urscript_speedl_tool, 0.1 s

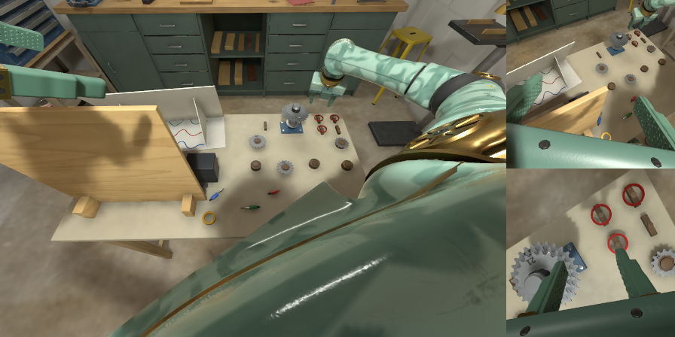R 262 465 598, 9 95 31, 96 0 -30, 58. L -227 115 218, 38 61 69, 80 15 -58, 110. Base. Camera 621, 0 85 53, 100 0 0

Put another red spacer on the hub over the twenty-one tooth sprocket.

speedl(in_tool([-0.025, 0.125, 0.134, 0.00, 0.00, 0.00]), a=5) # right
rq_move(121) # right
speedl(in_tool([0.000, 0.000, 0.000, 0.00, 0.00, 0.00]), a=5) # left
rq_move(0) # left
set_base([0.000, 0.000, 0.00])
